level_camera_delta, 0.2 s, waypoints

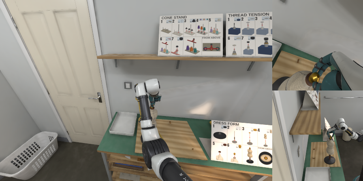R 119 393 557, 1 100 0, 40 0 92, 16, tips 10 32 124, 25 63 125, 7 63 125, -10 42 56, -22 41 51. Base. Camera 789, 0 44 90, 100 0 0

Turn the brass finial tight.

R500499500500500500501t500498500i500502500m500502500r500500500l500500500 B500500500
